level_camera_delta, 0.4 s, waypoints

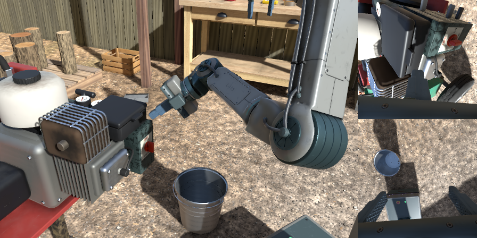R 367 297 1463, 0 100 0, 85 0 52, 110. L -74 441 794, -78 62 8, 60 78 -15, 0. Camera 1381, 0 50 87, 100 0 0

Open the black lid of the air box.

R500500500 L477539505495511514500
